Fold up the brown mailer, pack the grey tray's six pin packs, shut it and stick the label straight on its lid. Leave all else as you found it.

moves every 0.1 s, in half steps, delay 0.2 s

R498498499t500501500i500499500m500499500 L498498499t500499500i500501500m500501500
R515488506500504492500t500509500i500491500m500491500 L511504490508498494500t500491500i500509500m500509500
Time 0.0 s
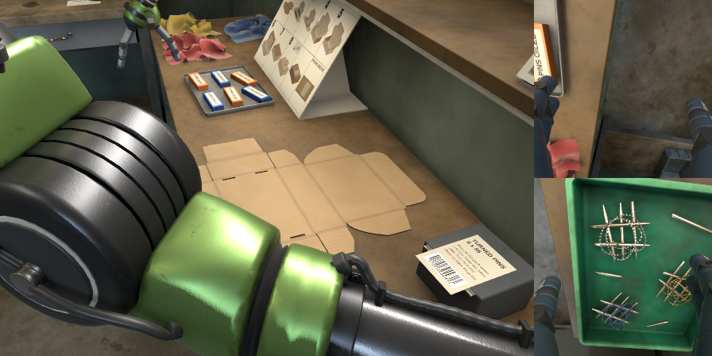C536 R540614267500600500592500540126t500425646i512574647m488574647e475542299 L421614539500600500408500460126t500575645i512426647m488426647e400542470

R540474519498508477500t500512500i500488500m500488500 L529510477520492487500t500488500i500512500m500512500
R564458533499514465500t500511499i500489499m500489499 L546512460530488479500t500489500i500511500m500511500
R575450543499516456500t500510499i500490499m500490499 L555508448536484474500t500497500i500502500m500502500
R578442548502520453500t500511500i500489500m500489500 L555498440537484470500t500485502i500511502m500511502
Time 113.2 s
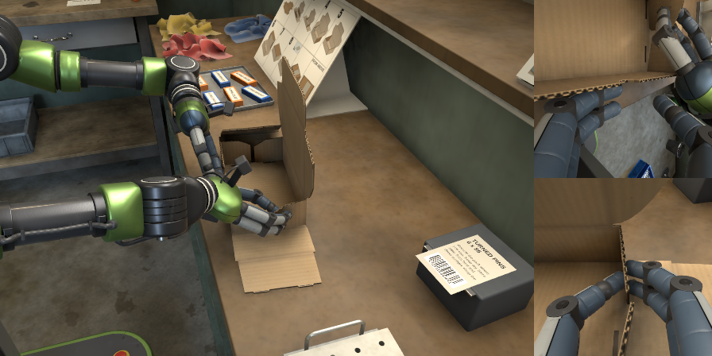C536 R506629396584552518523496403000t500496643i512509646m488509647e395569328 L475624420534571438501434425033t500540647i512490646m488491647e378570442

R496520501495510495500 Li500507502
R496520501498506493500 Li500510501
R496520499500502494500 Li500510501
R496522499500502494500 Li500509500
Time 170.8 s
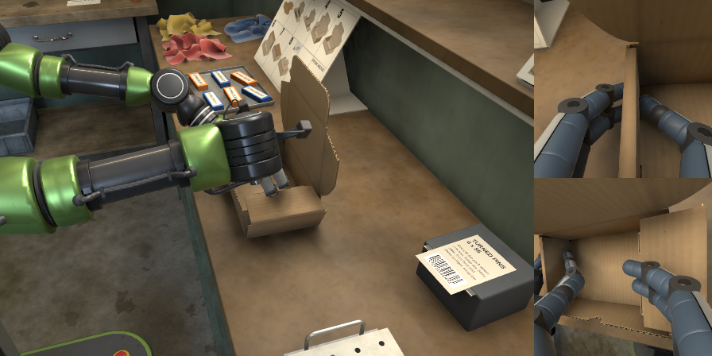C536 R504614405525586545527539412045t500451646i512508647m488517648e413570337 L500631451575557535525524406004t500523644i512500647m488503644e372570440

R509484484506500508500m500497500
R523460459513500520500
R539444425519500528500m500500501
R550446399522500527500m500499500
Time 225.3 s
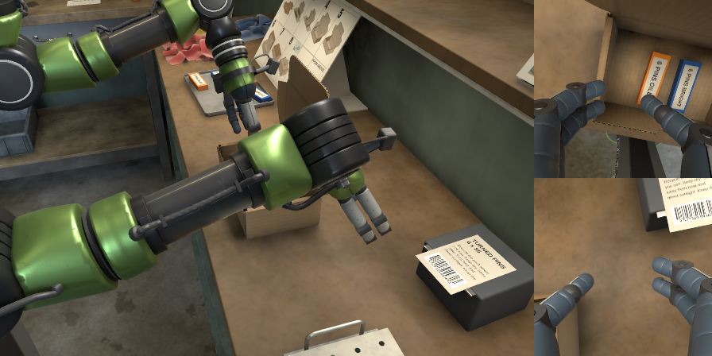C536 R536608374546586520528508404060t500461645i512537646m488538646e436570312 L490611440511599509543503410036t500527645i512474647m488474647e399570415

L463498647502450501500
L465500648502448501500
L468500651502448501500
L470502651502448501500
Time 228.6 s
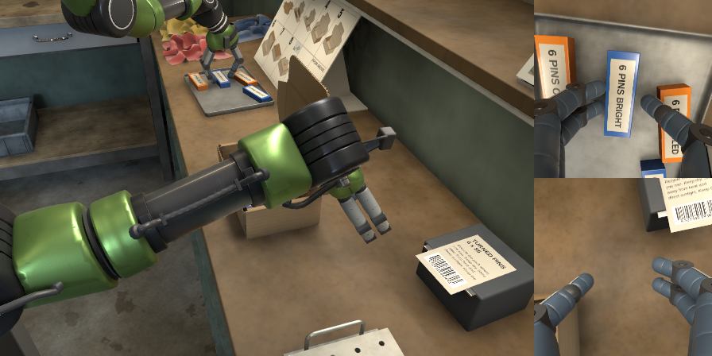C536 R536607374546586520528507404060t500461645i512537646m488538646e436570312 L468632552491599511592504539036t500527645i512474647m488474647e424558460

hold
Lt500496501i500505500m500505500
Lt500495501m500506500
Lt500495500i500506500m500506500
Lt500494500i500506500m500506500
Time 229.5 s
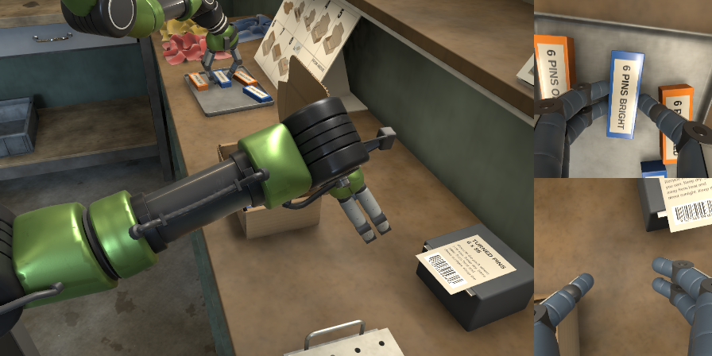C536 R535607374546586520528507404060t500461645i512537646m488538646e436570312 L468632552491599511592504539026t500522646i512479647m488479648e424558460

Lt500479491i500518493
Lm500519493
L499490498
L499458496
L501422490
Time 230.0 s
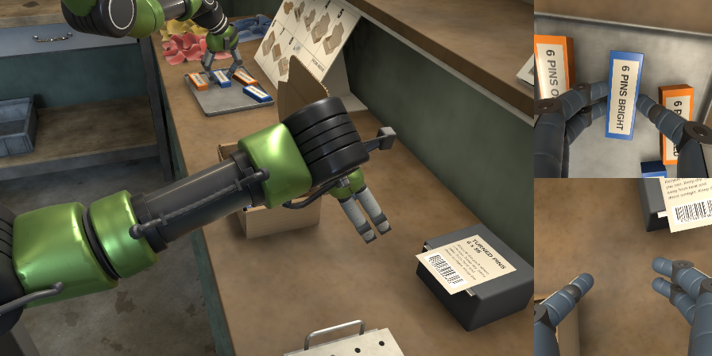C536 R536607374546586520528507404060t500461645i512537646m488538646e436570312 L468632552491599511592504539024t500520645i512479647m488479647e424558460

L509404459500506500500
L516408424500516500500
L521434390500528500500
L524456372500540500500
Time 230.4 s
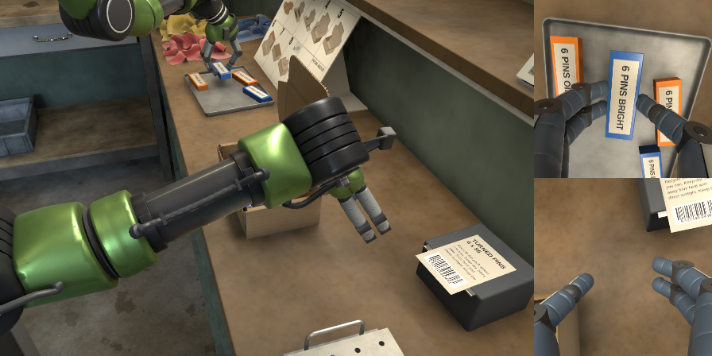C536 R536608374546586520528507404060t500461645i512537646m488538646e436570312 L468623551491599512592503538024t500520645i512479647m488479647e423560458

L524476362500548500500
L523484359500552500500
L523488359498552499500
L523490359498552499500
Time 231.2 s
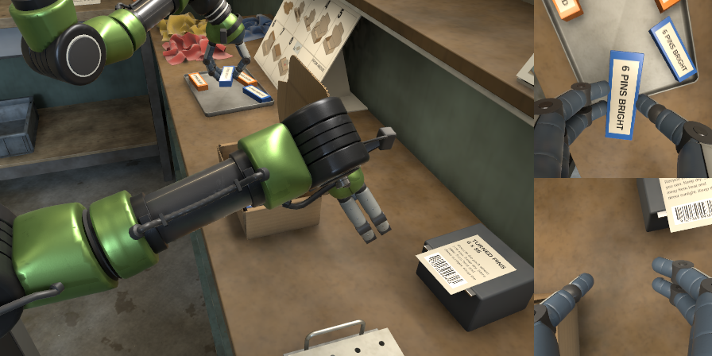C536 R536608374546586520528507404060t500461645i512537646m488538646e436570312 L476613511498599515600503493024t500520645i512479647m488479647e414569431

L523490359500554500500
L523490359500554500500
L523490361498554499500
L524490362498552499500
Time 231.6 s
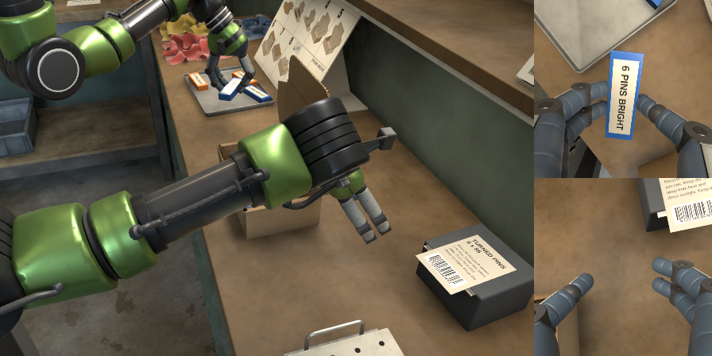C536 R536608374546586520528507404060t500461645i512537646m488538646e436570312 L480612489502599515593504465024t500520645i512479647m488479647e409570421

L525492360498552501500
L527494358498552499500
L532496357498554499500
L537496355498554499500
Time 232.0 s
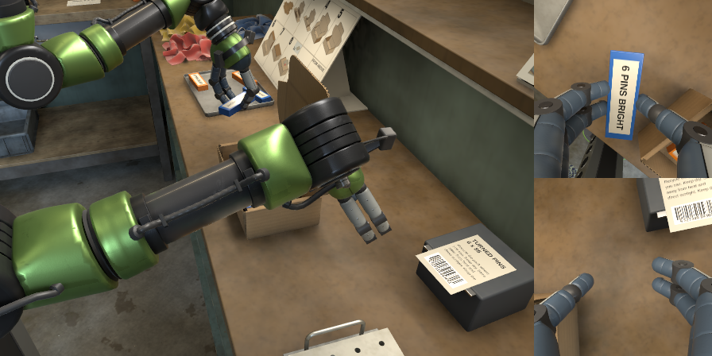C536 R536608374546586520528507404060t500461645i512537646m488538646e436570312 L485610468506599514580504440024t500520645i512479647m488479647e403570415

L539498353498552499500
L541500354498552499500t500480492
L541502354498552499500
L543504356498550499500
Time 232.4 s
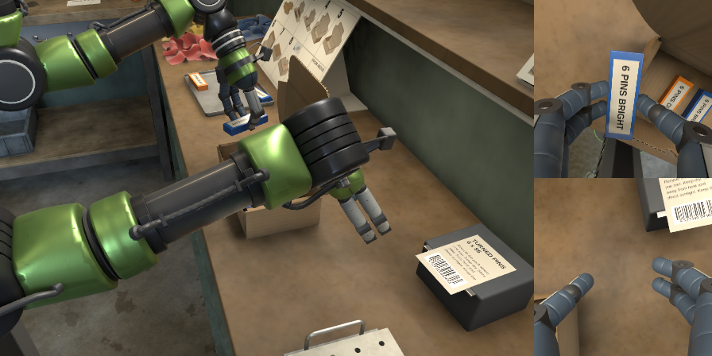C536 R536608374546586520528507404060t500461645i512537646m488538646e436570312 L490610445509599512559504419024t500520645i512479647m488479647e399570414

L536520373498544499500
L530542396498536499500
L519568435498524499500
L509586465
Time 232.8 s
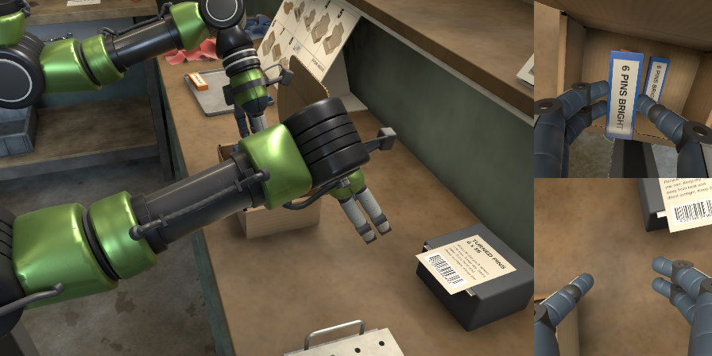C536 R536608374546586520528507404060t500461645i512537646m488538646e436570312 L497611423512599509536505407024t500520645i512479647m488479647e401570417

L504584486
L499570496
L499546498
hold
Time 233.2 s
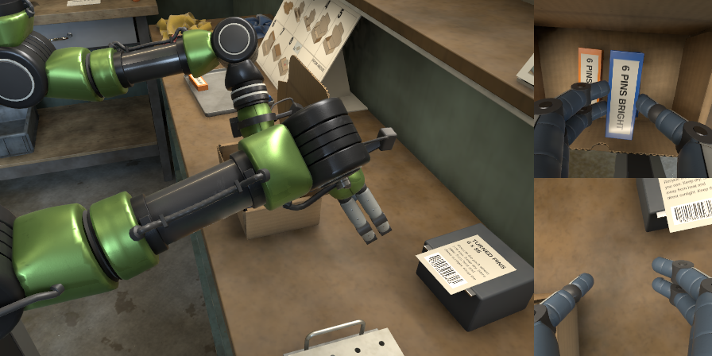C536 R536608374546586520528507404060t500461645i512537646m488538646e436570312 L500622415512599508526504403024t500520645i512479647m488479647e402570418

hold
hold
hold
Lt500485495i500514495m500515495
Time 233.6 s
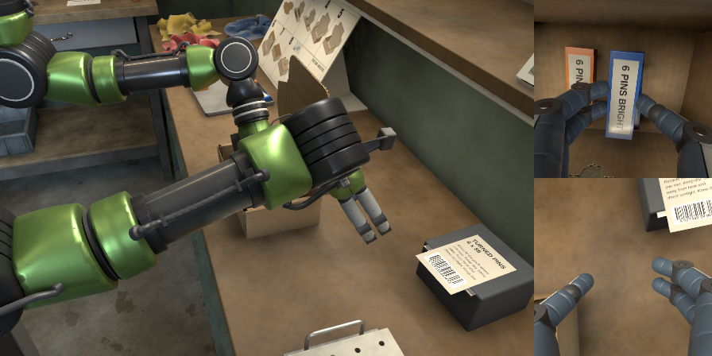C536 R536608374546586520528507404060t500461645i512537646m488538646e436570312 L500628415513599507526504403024t500520645i512479647m488479647e402570418

Lt500495499i500505499m500505499
Lt500501500i500499500m500499500
Lt500502500i500498500m500498500
Lt500502500i500497500m500497500
Lt500503500i500496500m500496500
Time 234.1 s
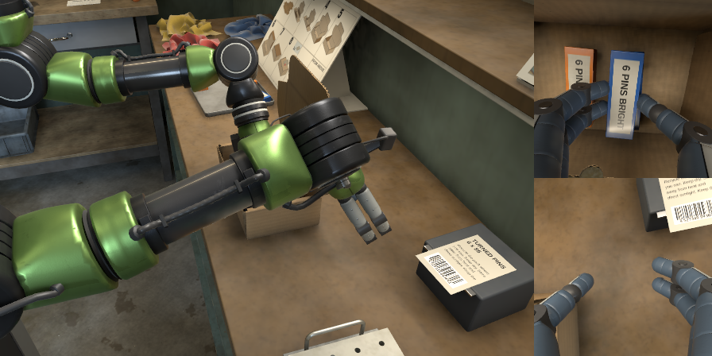C536 R536608374546586520528507404060t500461645i512537646m488538646e436570312 L500628415513599507526504403026t500522646i512478647m488479647e402570418

Li500497500
hold
Lt500501500
Lt500501500
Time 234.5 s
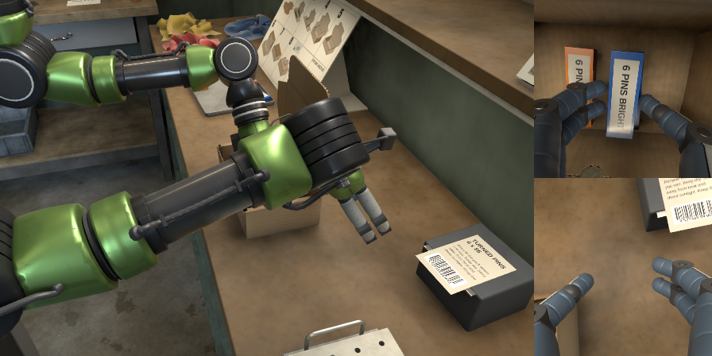C536 R536608374546586520528508404060t500461645i512537646m488538646e436570312 L500628415513599507526504403034t500525646i512474647m488474647e402570418

L496494499m500500499
L493460496t500501500
L488422497500498500500
L481400507500490500500
L477402525500482500500
L475430547500470500500
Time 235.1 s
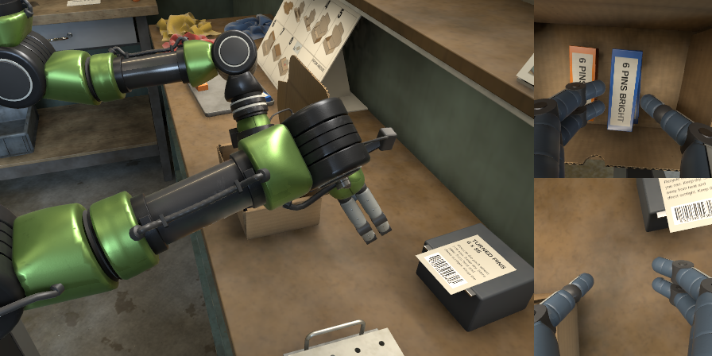C536 R536608374546586520528508404060t500461645i512537646m488538646e436570312 L499624414513599507526504403036t500527646i512474647m488474646e401570418

L477460564500460500500
L478482575499454502500
L478494581499450502500
L478496581500450500500
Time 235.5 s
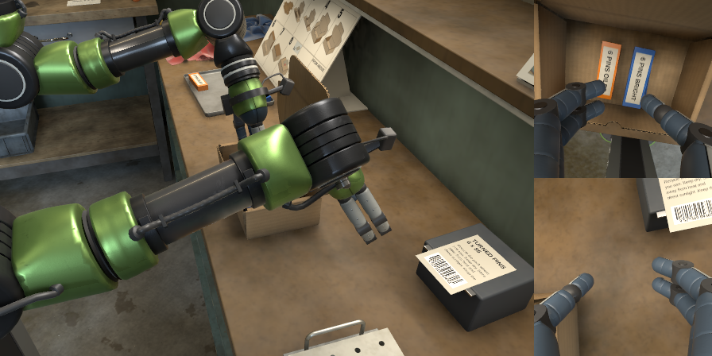C536 R536608374546586520528508404060t500461645i512537646m488538646e436570312 L496611420512599509538503408036t500527646i512474647m488474646e398570417

L478498581502450501500
L478498581502450501500
L478498583502450501500
L478496583502450499500
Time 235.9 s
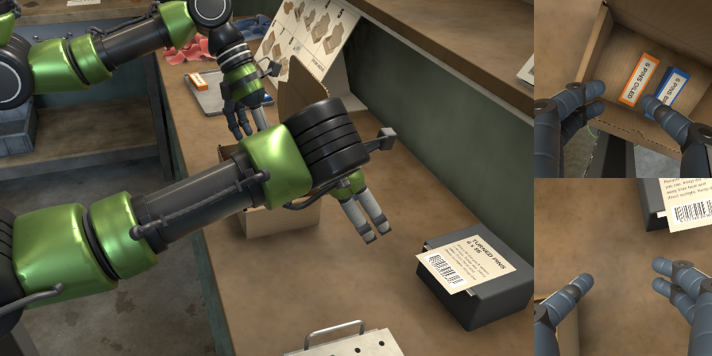C536 R536608374546586520528508404060t500461645i512537646m488538646e436570312 L493610433509599511562503421036t500527646i512474647m488474646e396569415

L478498583502450499500
L482498584502452499500
L485502589502452501500
L492504593502452501500
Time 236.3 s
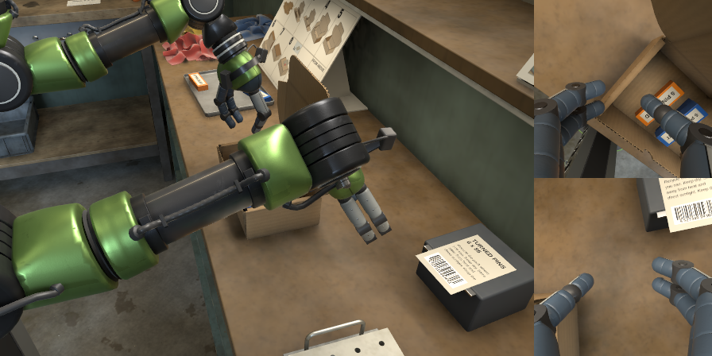C536 R536608374546586520528508404060t500461645i512537646m488538646e436570312 L489610446505599513581503441036t500527646i512474647m488474646e395569413

L497508598500450500500
L502512602500450500500
L505514607502450501500
L506516609502450501500
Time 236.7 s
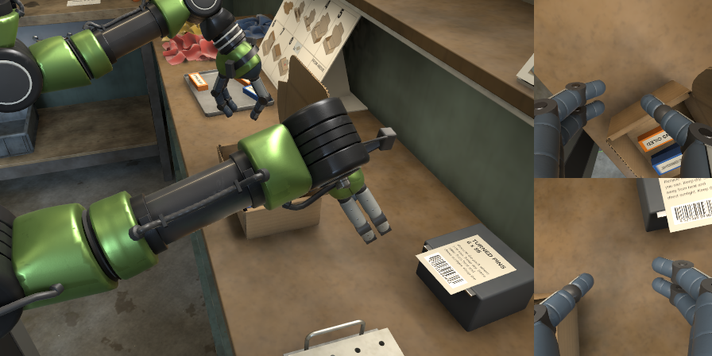C536 R536608374546586520528508404060t500461645i512537646m488538646e436570312 L488611461502599514593503464036t500527646i512474647m488474646e399570413

L510516610502450501500
L510516610502450499500
L510516610502450499500
L510516610502450501500
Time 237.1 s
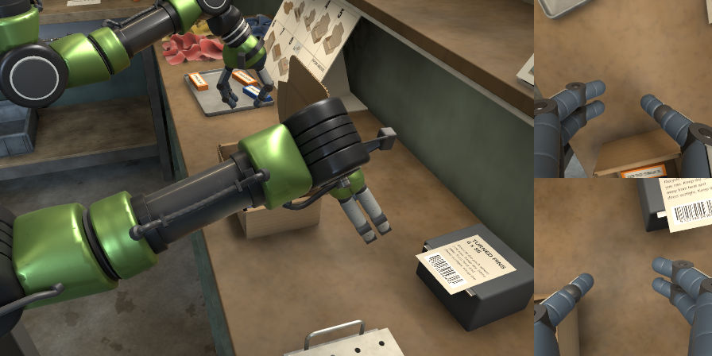C536 R536608374546586520528507404060t500461645i512537646m488538646e436570312 L489614478498599514600504491036t500527646i512474647m488474646e406570418

L510516610502450501500
L510514610502452501500
L510516610502452499500
L510514610502452499500
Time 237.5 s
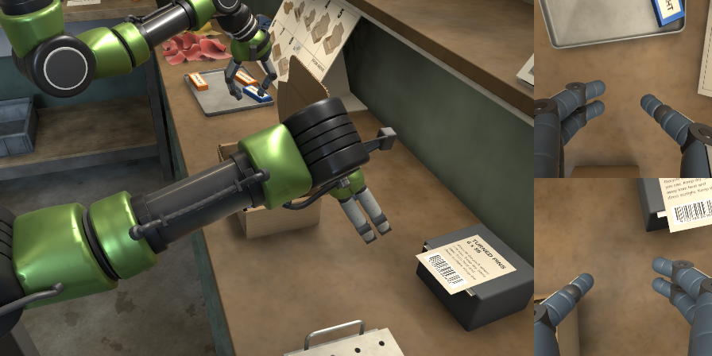C536 R536607374546586520528507404060t500461645i512537646m488538646e436570312 L491616495494599513598504518036t500527646i512474647m488474646e414569426

L510516610502450499500
L512514611502450501500
L511514606502454501500
L507508576502466501500
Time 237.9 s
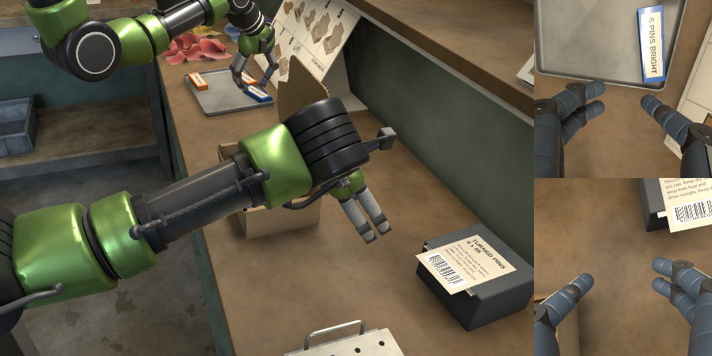C536 R536608374546586520528507404060t500461645i512537646m488538646e436570312 L492619513491599511590504544036t500527646i512474647m488474646e423567436

L503504542
hold
L498498501
hold
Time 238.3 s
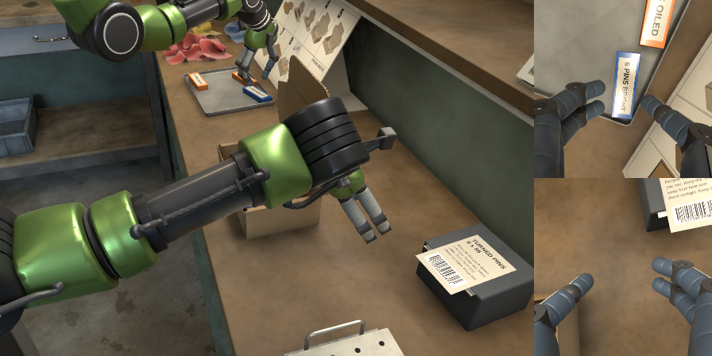C536 R536608374546586520528507404060t500461645i512537646m488538646e436570312 L494621527488599509579504561036t500527646i512474647m488474646e430563446

hold
L505524497500502500500
L508550494500504500500
L503556490
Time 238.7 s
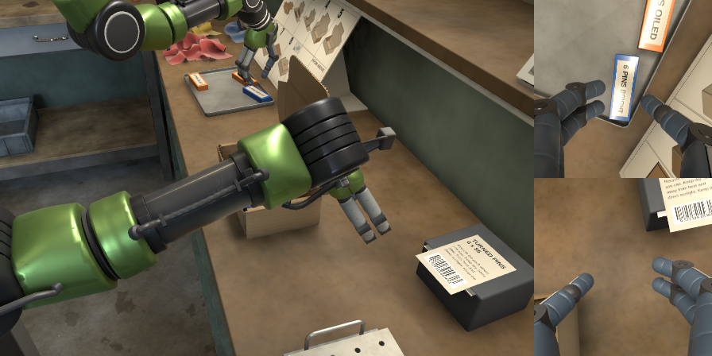C536 R535607374546586520528507404060t500461645i512537646m488538646e436570311 L494621527488599509578504562036t500527646i512474647m488474646e430563446

L493546488
L485530486
L483522485
L485516488
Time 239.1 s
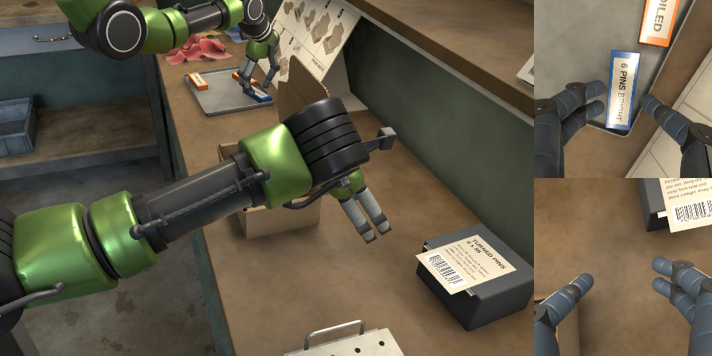C536 R536608374546586520528507404060t500461645i512537646m488538646e436570312 L494629527488599509579504561036t500527646i512474647m488474646e430563446

hold
L491514494
hold
hold
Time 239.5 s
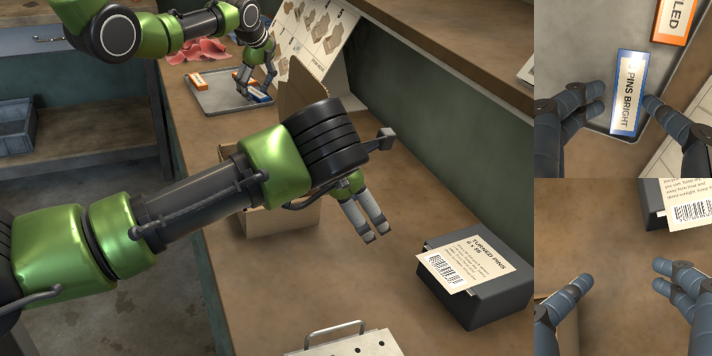C536 R535608374546586520528507404060t500461645i512537646m488538646e436570311 L492632525489599509579503561037t500528646i512474647m488474646e429564444

hold
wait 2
Lt500495500i500506500m500505500
hold
Lt500500499i500506500
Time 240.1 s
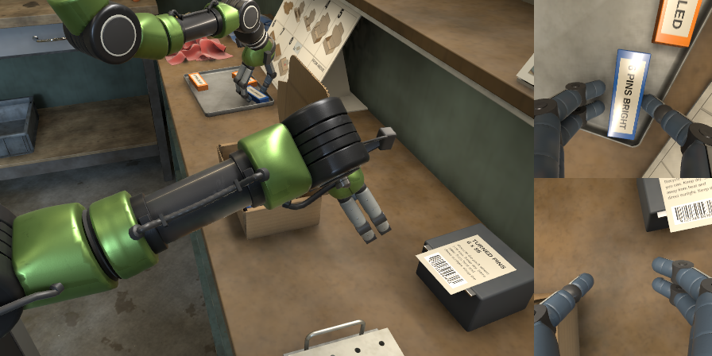C536 R535607374546586520528507404060t500461645i512537646m488538646e436570312 L492632525488599509579504561036t500527646i512474647m488474646e429564444

Lt500502500i500506500m500505500
Lt500499500i500501500m500499500
Lt500490498i500506498m500505499
Lt500482494i500511495m500510496
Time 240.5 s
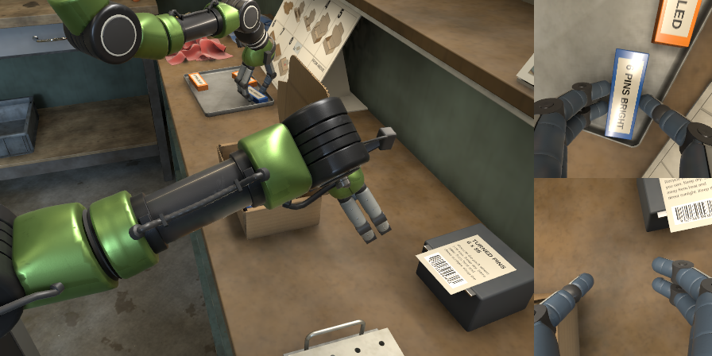C536 R536608374546586520528507404060t500461645i512537646m488538646e436570312 L492632525488599509579504561029t500526645i512480647m488479647e429564444

Lt500478491i500517493m500516494
Lt500480492
Li500518493m500516494
hold
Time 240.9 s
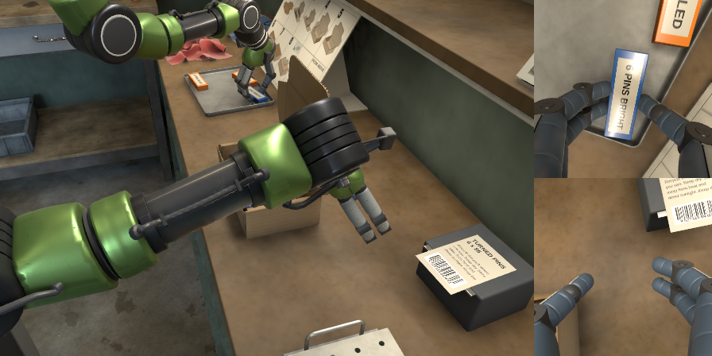C536 R536608374546586520528507404060t500461645i512537646m488538646e436570312 L492632525488599509579504561024t500522645i512481646m488480646e429564444

hold
hold
hold
L499496498
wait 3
L499458496
L497424487501506498500
L495416457501518498500
L491432425500534500500
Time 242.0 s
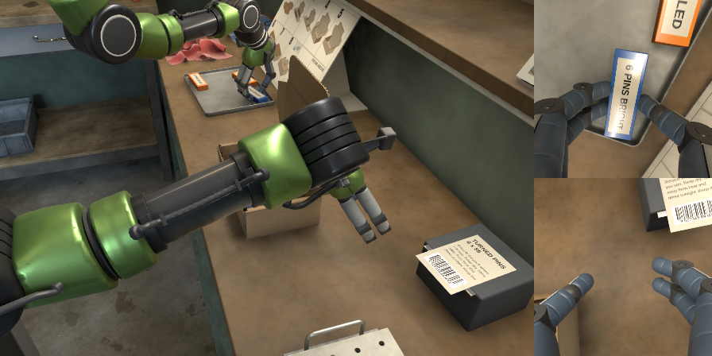C536 R536608374546586520528507404060t500461645i512537646m488538646e436570312 L492631525488599509579504561024t500522644i512481646m488480646e429564444

L490456398500544500500
L489468387500550500500
L488476383500552500500
L488478383498552501500
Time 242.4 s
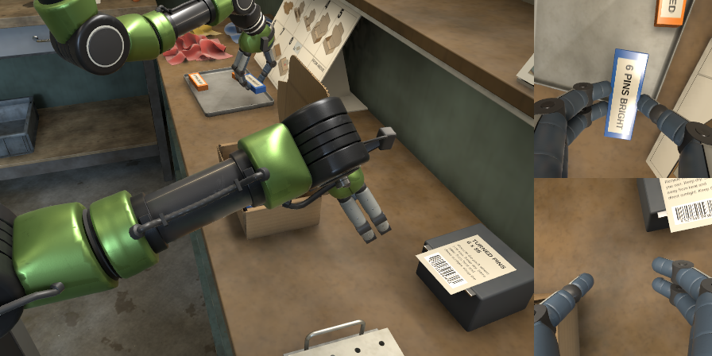C536 R535608374546586520528507404060t500461645i512537646m488538646e436570312 L492620516490599511587503549024t500522644i512481646m488480646e423567437

L487480385498552501500
L487480385498552501500
L487480385500552500500
L488480383500552500500
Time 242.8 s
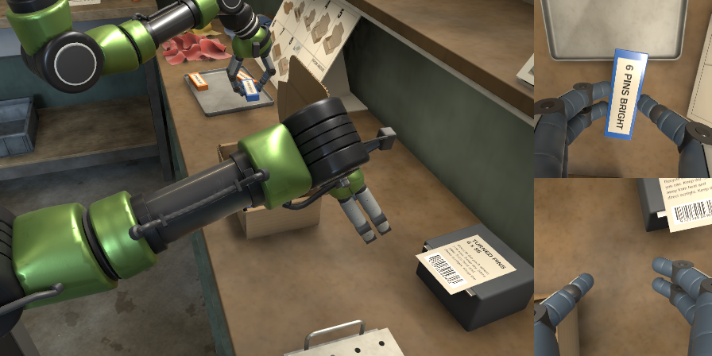C536 R536608374546586520528507404060t500461645i512537646m488538646e436570312 L490616498493599513597503523024t500522644i512481646m488480646e415569426

L488480383498552499500
L488480383498552499500
L489480387498552499500
L492482390498552499500
